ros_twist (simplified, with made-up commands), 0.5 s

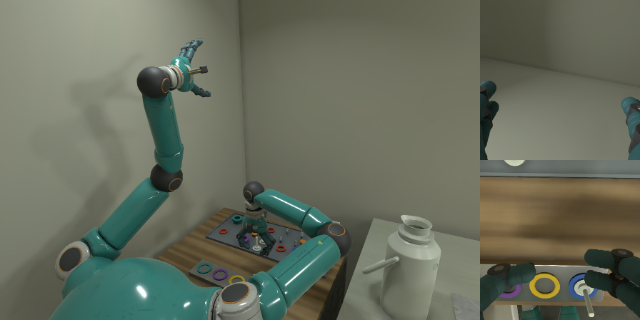R 497 -128 98, -1 0 -100, -10 -99 0, 45, tips 0 -31 129, 12 30 131, -12 31 130. L 462 10 731, 100 2 8, 8 -12 -99, 126, tips 0 75 145, 12 -74 147, -12 -74 147. Base. Camera -339 -443 756, 87 37 -33, 38 -92 -5

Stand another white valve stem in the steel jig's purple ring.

right_twist: {linear: {x: 0.199, y: 0.061, z: -0.025}, angular: {x: 0.00, y: 0.00, z: 0.54}}
right_gripper: {position: 0.045}
right_thumb: {thumb_x: 0.000, thumb_y: 0.000, thumb_z: 0.000}
right_index: {index_x: 0.000, index_y: 0.000, index_z: 0.000}
right_middle: {middle_x: 0.000, middle_y: 0.000, middle_z: 0.000}
left_twist: {linear: {x: 0.000, y: 0.000, z: 0.000}, angular: {x: 0.00, y: 0.00, z: 0.00}}
left_gripper: {position: 0.126}
left_thumb: {thumb_x: 0.000, thumb_y: 0.000, thumb_z: 0.000}
left_index: {index_x: 0.000, index_y: 0.000, index_z: 0.000}
left_middle: {middle_x: 0.000, middle_y: 0.000, middle_z: 0.000}
cmd_vel: {linear: {x: 0.000, y: 0.000}, angular: {z: 0.000}}
